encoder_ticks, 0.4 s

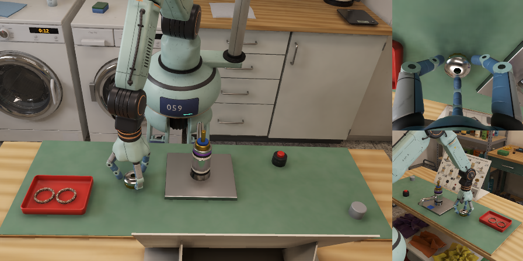R joints 14 35 103 3 34 -102, 463 -126 37, -1 0 -100, 9 100 0, 59, tips 0 -38 147, 33 19 146, -32 19 146. Torso joints 280. Base. Camera 1175 -7 764, -79 5 -62, 3 100 5
2212,2452,3225,2081,2440,893,59,0,-38,147,33,19,146,-32,19,146,280,0,0,2048

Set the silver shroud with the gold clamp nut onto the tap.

2212,2461,3225,2081,2428,893,58,0,-35,147,31,18,146,-31,18,146,280,0,0,2048
